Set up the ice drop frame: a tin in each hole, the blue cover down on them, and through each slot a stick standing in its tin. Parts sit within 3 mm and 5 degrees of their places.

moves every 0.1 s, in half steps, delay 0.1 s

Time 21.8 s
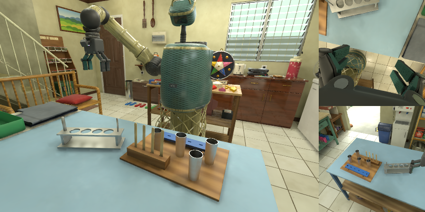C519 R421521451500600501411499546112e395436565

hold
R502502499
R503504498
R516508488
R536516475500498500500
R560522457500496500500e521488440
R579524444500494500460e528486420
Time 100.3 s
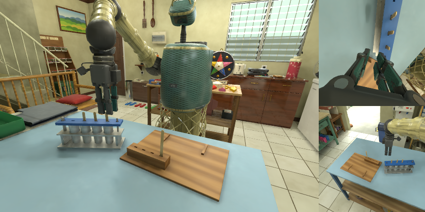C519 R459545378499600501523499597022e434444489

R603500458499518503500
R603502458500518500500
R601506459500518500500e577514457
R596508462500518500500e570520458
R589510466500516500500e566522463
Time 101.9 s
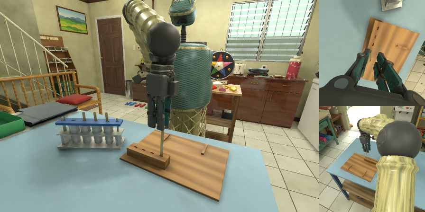C519 R501550362496600502548500588022e469452469

R500526500
R501520502
R501512502
R500506500
hold
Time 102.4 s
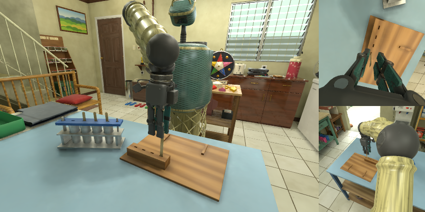C519 R501556362496600502548500588022e469454467

hold
R500500500500500500478
hold
hold
hold
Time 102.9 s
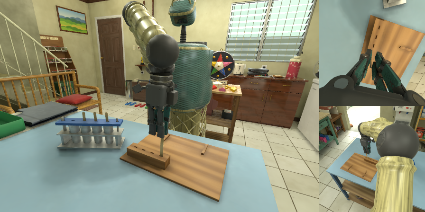C519 R501556361497600502548500588001e469454467

hold
hold
R500492500
R501478502
R503450501e495482512
R502422499e498474517
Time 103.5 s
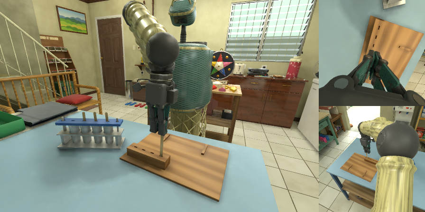C519 R501553362497600502548500588001e469452468

R500402500e503468521
R497396502e502468524
R482400508500498500500e491466528
R460408515500494500500
R431430525499488498500
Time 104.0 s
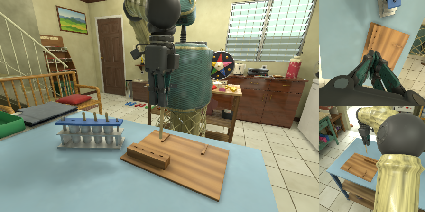C519 R500529362496600502548500588001e468444474

R410452532501484497500e435474544
R398474535502484499500e423484543
R394490537500484500500e423488543
R397498537500484500500e426490544
R398498539500484500500e428494543
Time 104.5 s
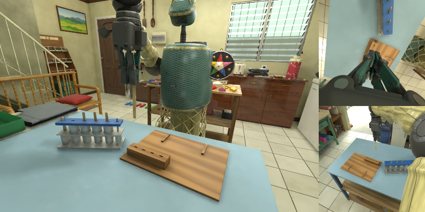C519 R476518370498600501535500593001e451438486

R397500537500482500500e428498543
R396500536502482499500e430504542
R396500536502484499500e432506543
R397500537500484500500e435506544
R397500537500484500500e438508544
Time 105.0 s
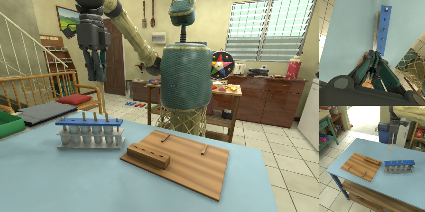C519 R445518381499600500519500598001e428438500

R399498537499484498500e440512543
R401502536500484500500e443514541
R409504533500484500500e449516536
R428516527500488500500e457518526
R447532521500492500500
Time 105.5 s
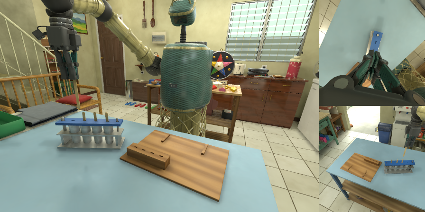C519 R418519390500600499504501600001e413442510

R469540511
R486540503501498502500
R498534501
R502524499
R500512500
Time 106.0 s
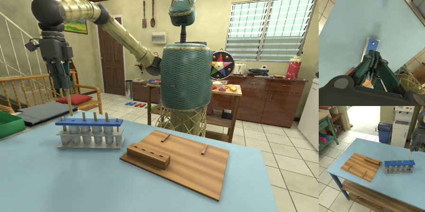C519 R412529393499600500500500600001e410445510

R500506500
hold
hold
hold
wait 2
R503498501
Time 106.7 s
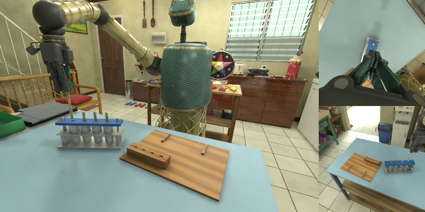C519 R412530393499600500501500600001e410445510

hold
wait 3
R500504500501500497500
R501508502
R500510500
R502510499e495508498
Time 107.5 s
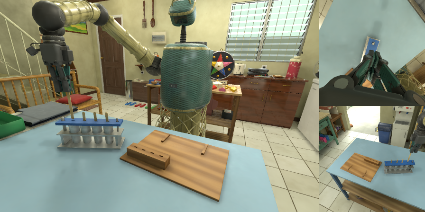C519 R412531393501600500501500600001e409446510

R502510499e495508498
R501510502e497504499
Re499500498
hold
R502498499
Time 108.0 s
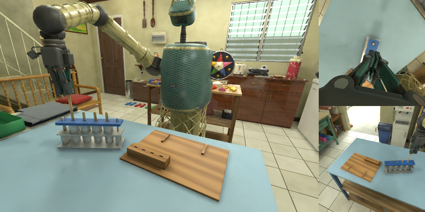C519 R412533393501600500501500600001e409447510

hold
R500504500
R500512500
R502528499
R502544499e492516491
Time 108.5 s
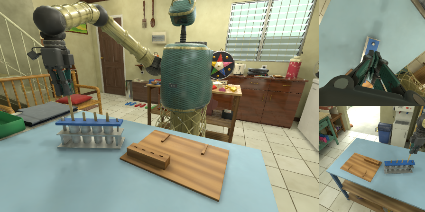C519 R412535393501600500501500600001e408447509

R500556500e490522490
R500564500e489524488
R500562500e490522487
R500550500e493518488
R501536502e496512493
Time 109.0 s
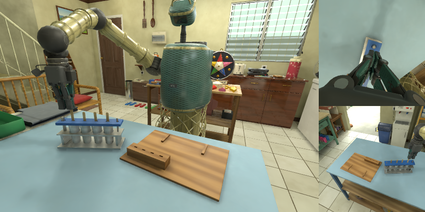C519 R412550392501600500500500600001e406453506

R503522501e497508495
R502510499e499504498
Re500502500
R501502502501500502516
hold
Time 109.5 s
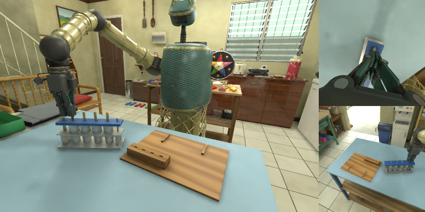C519 R412555393501600500500500600001e406454505

R502500499
hold
hold
hold
R500492500
R500478500
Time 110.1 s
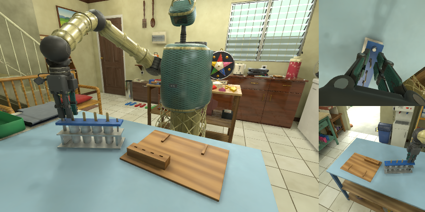C519 R413555393500600501500499600022e406454505

R501452502
R503428501500500500540e504478519
R503414501500500500540
R500412500500500500540
R500426500500500500540
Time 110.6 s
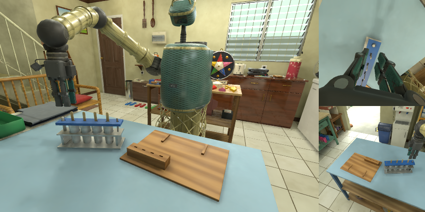C519 R413541393500600500501500600038e408449509

R502444499500500500540e506486510
R500468500500500500535
R497484499
R500494500
hold
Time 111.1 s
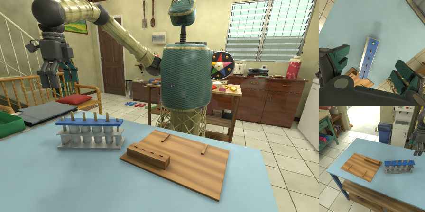C519 R412527393500600500500500600112e409445511

hold
hold
hold
hold
hold
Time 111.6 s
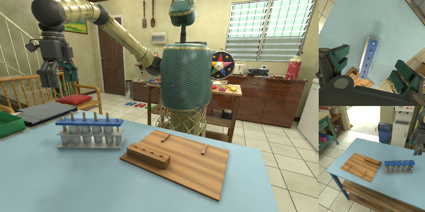C519 R412527393500600500500500600112e410445511

hold
hold
hold
hold
hold
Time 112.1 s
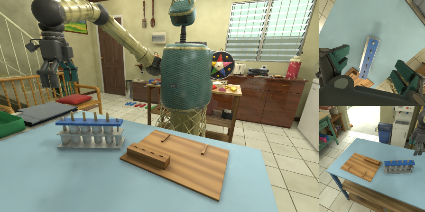C519 R412527393500600500500500600112e410445511

done
